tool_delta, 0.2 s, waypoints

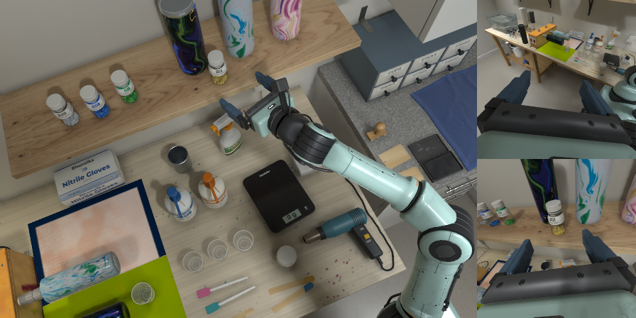R -45 744 496, -61 28 74, 77 0 64, 94. L 229 821 -503, -74 38 55, 63 14 76, 94. Camera 1290, -7 91 41, 100 7 0

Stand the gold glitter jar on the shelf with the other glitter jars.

R497502482500501500500 L501500500500500500500
